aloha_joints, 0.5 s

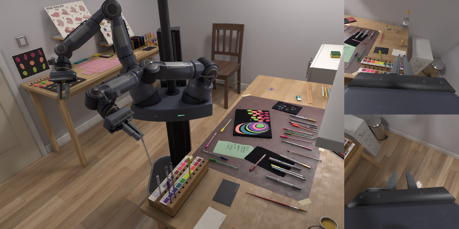R joints 46 -13 -11 113 27 47 -79, 313 -481 347, 60 2 -80, 3 -100 0, 24. L joints -56 93 -77 27 2 93 94, 610 -58 318, 41 76 -50, 90 -44 7, 8. Torso joints 538. Base. Camera 1304 171 820, -85 -12 -51, -8 99 -10
[-0.982, 1.618, -1.348, 0.476, 0.042, 1.618, 1.643, 0.07, 0.801, -0.226, -0.199, 1.979, 0.474, 0.829, -1.383, 0.22, 0.538, 0.000, 0.000, 0.000]

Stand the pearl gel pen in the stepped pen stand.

[-1.075, 1.815, -1.339, 0.717, 0.072, 1.404, 1.711, 0.00, 0.801, -0.226, -0.198, 1.979, 0.473, 0.828, -1.382, 0.22, 0.538, 0.000, 0.000, 0.000]
